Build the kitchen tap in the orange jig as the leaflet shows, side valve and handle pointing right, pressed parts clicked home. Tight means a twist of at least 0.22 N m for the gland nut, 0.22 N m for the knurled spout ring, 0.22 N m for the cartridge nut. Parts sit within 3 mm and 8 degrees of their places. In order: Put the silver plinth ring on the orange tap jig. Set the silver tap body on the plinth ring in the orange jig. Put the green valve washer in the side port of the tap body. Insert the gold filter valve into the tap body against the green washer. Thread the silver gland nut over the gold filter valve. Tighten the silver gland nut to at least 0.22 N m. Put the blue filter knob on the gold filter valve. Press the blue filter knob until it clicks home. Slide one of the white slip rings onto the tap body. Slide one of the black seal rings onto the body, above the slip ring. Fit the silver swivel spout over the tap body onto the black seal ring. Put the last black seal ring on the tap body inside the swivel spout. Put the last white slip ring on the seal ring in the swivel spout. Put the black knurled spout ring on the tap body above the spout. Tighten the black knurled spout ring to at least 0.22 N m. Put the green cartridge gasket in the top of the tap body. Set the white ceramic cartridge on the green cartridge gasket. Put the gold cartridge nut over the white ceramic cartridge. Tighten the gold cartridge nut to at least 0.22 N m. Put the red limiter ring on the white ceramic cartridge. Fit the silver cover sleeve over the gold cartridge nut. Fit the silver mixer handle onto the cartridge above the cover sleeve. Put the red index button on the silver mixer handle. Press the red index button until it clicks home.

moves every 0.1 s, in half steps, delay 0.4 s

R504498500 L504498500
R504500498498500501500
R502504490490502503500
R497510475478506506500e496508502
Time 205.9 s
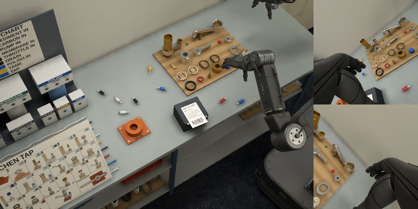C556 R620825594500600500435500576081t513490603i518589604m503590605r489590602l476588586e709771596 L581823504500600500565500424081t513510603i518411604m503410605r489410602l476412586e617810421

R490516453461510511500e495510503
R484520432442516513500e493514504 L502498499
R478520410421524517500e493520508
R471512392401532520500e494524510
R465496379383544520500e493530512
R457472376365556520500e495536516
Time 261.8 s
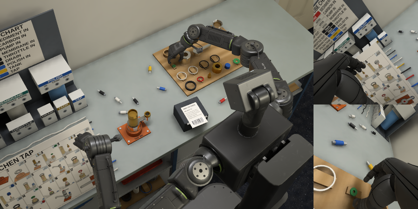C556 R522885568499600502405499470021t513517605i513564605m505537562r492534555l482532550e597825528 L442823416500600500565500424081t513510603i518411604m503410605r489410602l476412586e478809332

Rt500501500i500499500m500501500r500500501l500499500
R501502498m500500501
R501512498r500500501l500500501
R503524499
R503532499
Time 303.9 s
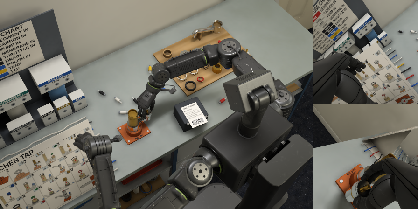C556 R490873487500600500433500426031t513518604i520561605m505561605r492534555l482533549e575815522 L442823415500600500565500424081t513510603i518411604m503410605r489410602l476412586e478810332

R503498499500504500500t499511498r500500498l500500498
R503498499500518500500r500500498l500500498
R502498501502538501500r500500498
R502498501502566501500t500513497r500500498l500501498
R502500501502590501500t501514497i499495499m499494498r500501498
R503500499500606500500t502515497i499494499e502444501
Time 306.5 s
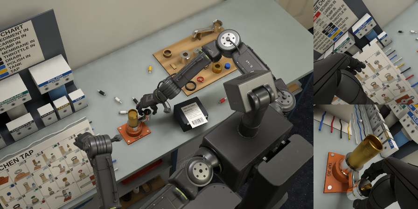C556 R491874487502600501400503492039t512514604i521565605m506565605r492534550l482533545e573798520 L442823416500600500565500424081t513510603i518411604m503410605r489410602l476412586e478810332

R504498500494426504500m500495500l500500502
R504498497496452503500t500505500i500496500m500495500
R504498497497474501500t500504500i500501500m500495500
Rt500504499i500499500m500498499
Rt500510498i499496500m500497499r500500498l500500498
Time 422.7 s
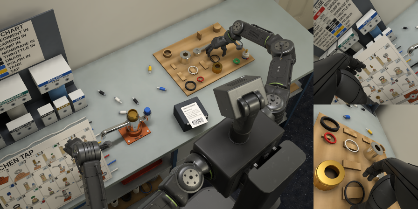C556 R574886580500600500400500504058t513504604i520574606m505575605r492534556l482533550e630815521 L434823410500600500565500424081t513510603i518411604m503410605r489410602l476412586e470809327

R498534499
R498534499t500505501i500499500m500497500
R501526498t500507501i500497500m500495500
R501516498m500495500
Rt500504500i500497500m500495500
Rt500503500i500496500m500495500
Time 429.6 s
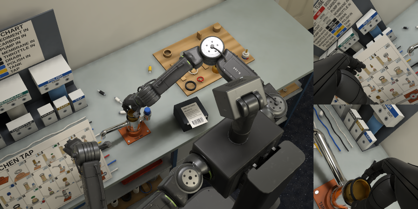C556 R475859477504600497420505560044t513511605i520567606m505566605r491536547l482535543e554792505 L434823410500600500565500424081t513510603i518411604m503410605r489410602l476412586e470810327

R504518502485500512500
R504516502486500511500
R504512500489500508500
hold
hold
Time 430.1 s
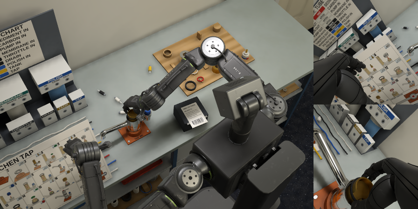C556 R475863478496600494420500560044t513511605i520567606m505566605r491536547l482535543e556795508 L434823410500600500565500424081t513510603i518411604m503410605r489410602l476412586e470809327

hold
hold
R503498499500500500500
hold
hold
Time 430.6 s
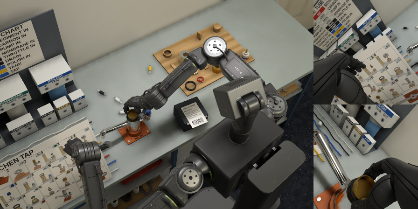C556 R475864478492599490420500560043t513510605i520567606m505566605r491536547l482535543e557797509 L434823410500600500565500424081t513510603i518411604m503410605r489410602l476412586e470809327

hold
R503500499t500506500i500498500m500497500
Rt500501500i500499500m500499500
R503502499t500499500i500501500m500501500
Rt500499500i500502500m500502500
Rt500498500i500503500m500503500
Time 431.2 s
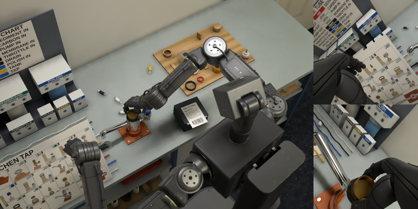C556 R475864478492599490420500560044t513510605i520567606m505566605r491536547l482535543e557797509 L434823410500600500565500424081t513510603i518411604m503410605r489410602l476412586e470810327

Rt500497500i500503500m500503500
Rt500495500i500506500m500506500r500500501l500500501
Rt500497500r500497503
Rr500499505l500498504
Rr500499503l500499503
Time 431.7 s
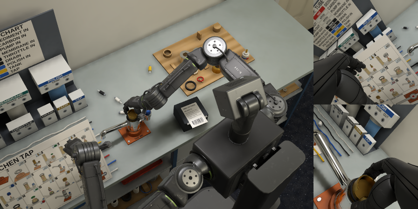C556 R475864477492599490420500560049t513508605i520569606m505569605r491536547l482535543e557798509 L434823410500600500565500424081t513510603i518411604m503410605r489410602l476412586e470809327

Rr500500502
Ri500500499r500500502l500500501
Rl501500501
Rr500500502l501500501
Rr500500502l500500501
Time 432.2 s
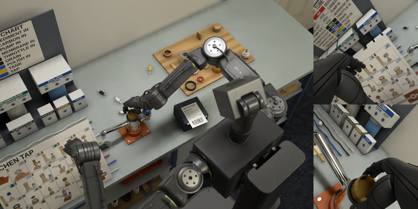C556 R475864477492599490420500560057t513504605i520575606m505574605r491534552l481534547e557798509 L434823410500600500565500424081t513510603i518411604m503410605r489410602l476412586e470809327

Rl500500501
Rl500500501
hold
Rl500500501
R503492499
R503478499
R502462501
R504452502l501499500
R509452509500498500500
R524464524500492500500
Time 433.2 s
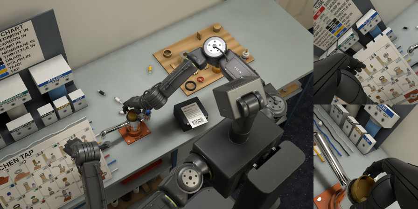C556 R475863477492599490420500560057t513504605i520575605m505574605r491534555l482533550e557797509 L434823410500600500565500424081t513510603i518411604m503410605r489410602l476412586e470809327

R541478546501484498500e555482533
R563494573501476498500e583486548
R583506597504466497500
R600516617504458497500
R612522628505450498500
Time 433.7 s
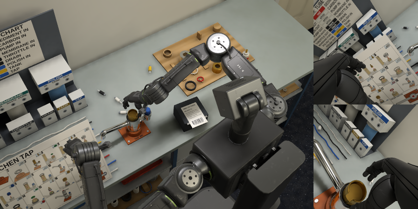C556 R477856480492599490418500558057t513504605i520575605m505574605r492534555l482533550e562793512 L434823409500600500565500424081t513510603i518411604m503410605r489410602l476412586e470810327

R615528634505444498500e651516544
R619530636505442498500e645514530
R618534637505440498500
R618536637507438499500
R616540637506436501500
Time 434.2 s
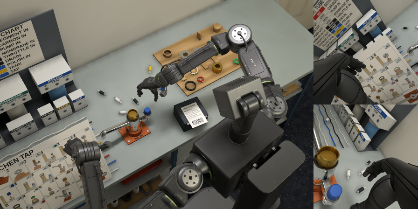C556 R496859502497600491405500532057t513504605i520575605m505574605r492534555l482533550e588794523 L434823410500600500565500424081t513510603i518411604m503410605r489410602l476412586e470810327

R615540638508436502500
R616544637507436504500
R615548634507438504500e538562497
R614554628505442503500e513554497
R607560620505448503500e492546498
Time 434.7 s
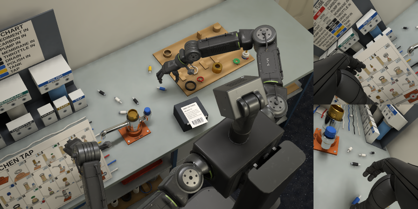C556 R518866529501600495400501492057t513504605i520575605m505574605r492534555l482533550e612803526 L434823410500600500565500424081t513510603i518411604m503410605r489410602l476412586e470810326

R593564604505456503500
R571564580505464503500
R548558552504474502500
R526546527504484500500
R512528511
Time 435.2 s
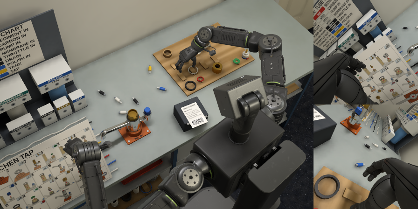C556 R539877555500600498410499456057t513504605i520575605m505574605r492534555l482533550e616814525 L434823410500600500565500424081t513510603i518411604m503410605r489410602l476412586e470809326

R505514503503496499500
hold
hold
hold
hold
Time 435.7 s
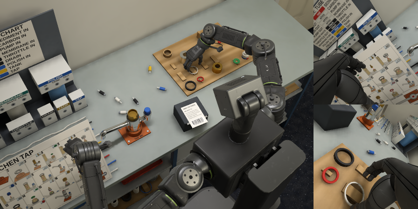C556 R545886562500600500416499446057t513504605i520575605m505574605r492534555l482533550e611819525 L434823410500600500565500424081t513510603i518411604m503410605r489410602l476412586e470809326

hold
hold
R499498497
hold
hold
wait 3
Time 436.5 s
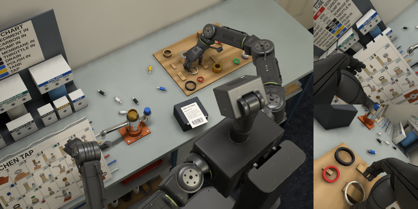C556 R545886562500600500416500446057t513504605i520575605m505574605r492534555l482533550e611819525 L434823410500600500565500424081t513510603i518411604m503410605r489410602l476412586e470809326

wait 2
R501512498
R501524498
R501534498
R501534498i500495500m501497500
R501526498t500503499i500493500m501495500
R501516498i500493500m500495500
Rt500504499i500494500m500495500
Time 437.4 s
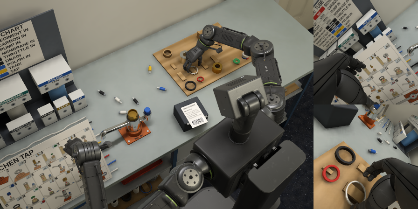C556 R545889562500600500416500446057t513504605i520575605m505574605r492534555l482533550e610821525 L434823410500600500565500424081t513510603i518411604m503410605r489410602l476412586e470809326

Rt500505500i500495500m500495500
Rt500506500i500495500m500495500
Rt500501500i499501500m500495500
Rt500504500i499499500m500499500
Rt500509500i499497500m500498499r500500498l500501499
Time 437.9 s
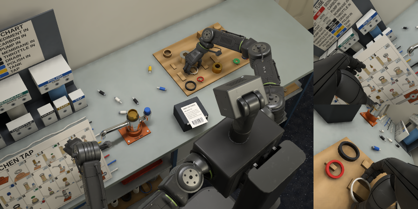C556 R545892562500600500416500446047t513508604i520566605m505568605r492534555l482533550e608823524 L434823410500600500565500424081t513510603i518411604m503410605r489410602l476412586e470809326

Rt500511500i500496500l500500498
Ri500495500m500496499r500500497
Rm500495499l501500498
Rr500500498l501501498
Rr500500498
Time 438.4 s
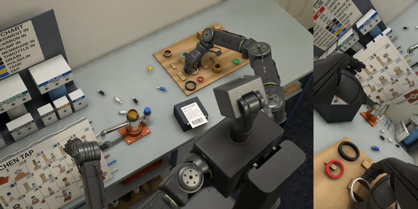C556 R545892562500600500416500446044t513510604i520566605m505566605r492534554l482533549e608823524 L434823410500600500565500424081t513510603i518411604m503410605r489410602l476412586e470809326

Rt501509499r500500498l500500498
R503496499
R501484498500502500500r500500498l500500498
R497466494500506500500
R482446475500512500500
R465430455500520500500e538452504
R443420428500530500500r500501499l500501499e538444504
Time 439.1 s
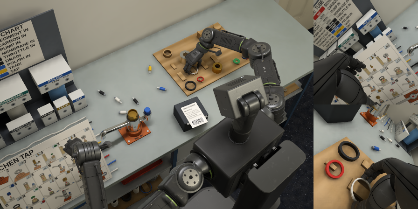C556 R545892562500600500416500446044t513510605i520565605m506566605r492534550l482533545e609823525 L434823410500600500565500424081t513510603i518411604m503410605r489410602l476412586e470809326

R423416404500538500500e536438500
R408418385499546502500e519436503
R401422374499550502500
R397428368498554504500i499495499r500501500
R394432364496556503500
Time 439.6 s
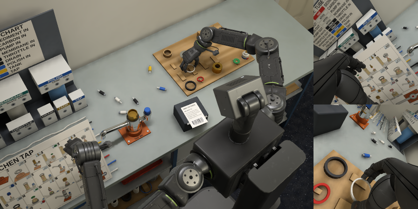C556 R537879553501600501409501459044t513510604i520565605m506566605r492534548l482534543e616814525 L434823410500600500565500424081t513510603i518411604m503410605r489410602l476412586e470809326

R393436364496558503500
R393438364496558503500
R393442364498560504500
R392446365500560504500e363444477
R390450364501560503500e351454466
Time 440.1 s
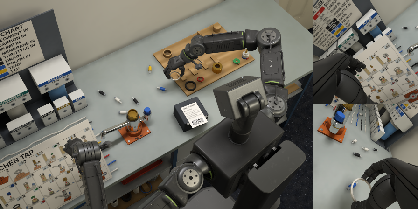C556 R517865528501600501400501494044t513510604i520565605m506566605r492535548l482534543e610800526 L434823410500600500565500424081t513510603i518411604m503410605r489410602l476412586e470810327

R390454364500558504500e341462451
R390462364500554504500e337472436
R393468366500550504500e338482421
R405484379501542503500e354492416
R421500396499534502500e378502419
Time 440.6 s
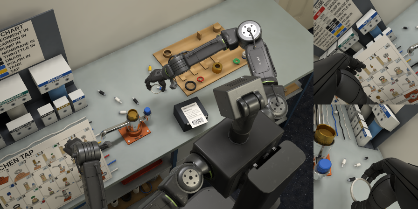C556 R495855502502600500405501532044t513510604i520565605m506566605r492535548l482534543e584788521 L434823410500600500565500424081t513510603i518411604m503410605r489410602l476412586e470810327

R445518427499524502500
R467526456499516502500
R486522479
hold
hold
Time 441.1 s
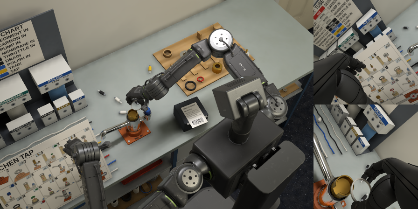C556 R476853480501600500418501557044t513510604i520565605m506566605r492535548l482534543e557786506 L434823409500600500565500424081t513510603i518411604m503410605r489410602l476412586e470810327

hold
hold
hold
hold
R504500500
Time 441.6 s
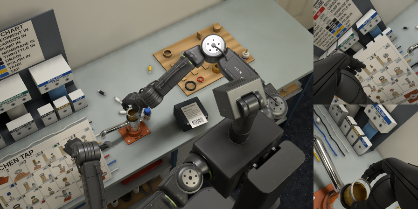C556 R474856477500600500420500560044t513510604i520565605m506566605r492535548l482534543e554788504 L434823410500600500565500424081t513510603i518411604m503410605r489410602l476412586e470810327

R506500501
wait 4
R499502502493500492500
R496506503487500482500
R495510504484500478500
R496510503485500481500
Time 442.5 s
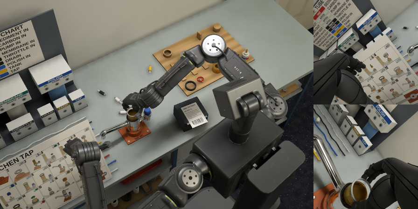C556 R475856477500600500420500560044t513510604i520565605m506566605r492535548l482534543e554788504 L434823410500600500565500424081t513510603i518411604m503410605r489410602l476412586e470810327

R502508501
R505504498496500495500
R508502497503500506500
R506502497509500514500
R506504497515500519500
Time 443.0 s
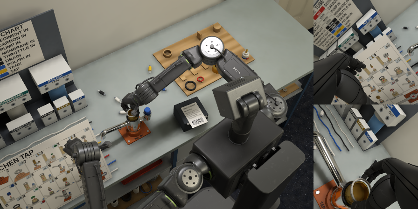C556 R474858478511599492421514560044t513510604i520565605m506566605r492535548l482534543e553791504 L434823410500600500565500424081t513510603i518411604m503410605r489410602l476412586e470810327

R506508497516500522500
R505512498510500516500
R504516500503500513500
R504518502494500511500e506514510
R504520502487500511500e511516514
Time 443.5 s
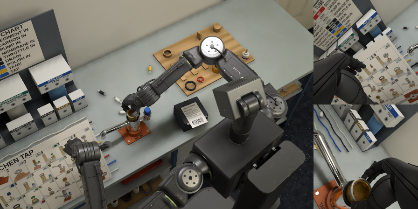C556 R474859477504600497420505560044t513510604i520565605m506566605r492535548l482534543e553791504 L434823410500600500565500424081t513510603i518411604m503410605r489410602l476412586e470810327

R504518502485500512500
R504516502486500511500
R504512500489500508500
hold
hold
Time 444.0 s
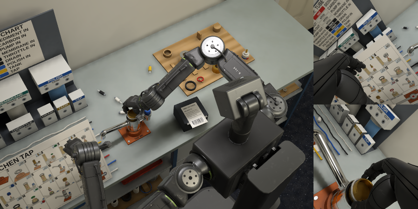C556 R474863477496600494420500560044t513510604i520565605m506566605r492535548l482534543e555793506 L434823410500600500565500424081t513510603i518411604m503410605r489410602l476412586e470809327

hold
hold
Rt501505500i500498500m500498500
Rt500499500i500499500m500499500
R502498501i500501500m500501500
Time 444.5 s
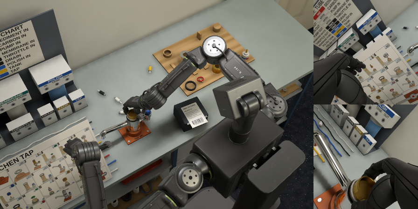C556 R474864477492599490420500560044t513510604i520565605m505566605r492535548l482534543e556795508 L434823410500600500565500424081t513510603i518411604m503410605r489410602l476412586e470809326

Rt500499500i500502500m500502500
Rt500498500i500503500m500503500
Rt500497500i500503500m500503500
Rt500495500i500506500m500506500r500499502l500500502
Rt500498500r500499504l500499503
Ri500504500r500499503l501498503
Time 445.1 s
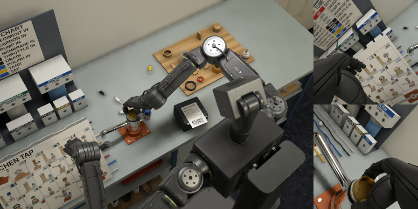C556 R474864477492599489420500560048t513507605i520567605m505568605r492535548l482534543e556795508 L434823410500600500565500424081t513510603i518411604m503410605r489410602l476412586e470809326

Rl500499504
Rr500500502
hold
Rl500500501
Rr500500502l501500501
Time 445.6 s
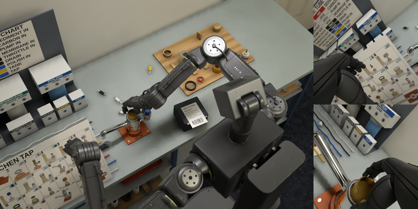C556 R474864477492599489420500560057t512504604i520574605m505574605r492534551l482533547e556795508 L434823410500600500565500424081t513510603i518411604m503410605r489410602l476412586e470809326

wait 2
R503484499r500500501l500500501
R504468500
R504448500
R509440505502496501500t500498500i500503500m500503500
R526444520503490499500t500496500i500504500m500504500
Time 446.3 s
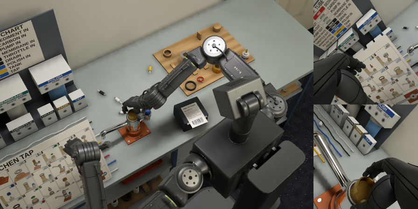C556 R474864477492599489420500560057t512504604i520574605m505574605r492534555l482533550e557795508 L434823410500600500565500424081t513510603i518411604m503410605r489410602l476412586e470809327

R547454540503484499500e561470534
R574474565501476498500e590476549
R597494586504468497500
R614514602504460497500
R624528609506454497500e652514558
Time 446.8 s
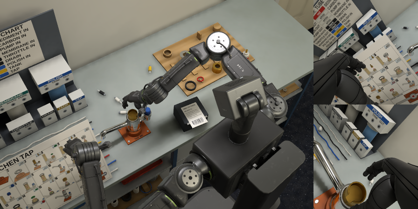C556 R477854480493599490418500557064t512501605i520577605m506577605r492534555l482533550e562789511 L434823409500600500565500424081t513510603i518411604m503410605r489410602l476412586e470809326

R629540612506450497500e654522546
R629546612506448497500e654520532
R627552611505446498500e643526520
R626554610505446498500
R625560612507446499500
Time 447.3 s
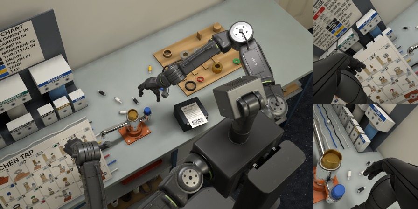C556 R495855497496600492407500537065t512500605i520578605m506578605r492534555l482533550e582789520 L434823410500600500565500424081t513510603i518411604m503410605r489410602l476412586e470809327

R624564609509448500500
R619572606508450502500
R613576599508454502500
R598576584506460501500
R580574568506468501500
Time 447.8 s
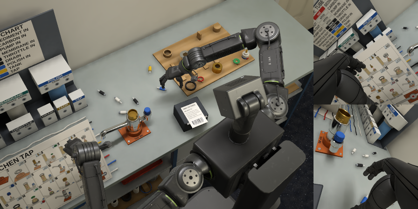C556 R522867521500600496400500498065t512500605i520578605m505578605r492534555l482533550e615797525 L434823410500600500565500424081t513510603i518411604m503410605r489410602l476412586e470809326

R554566544504476500500
R530554525502484501500
R515534510
hold
hold
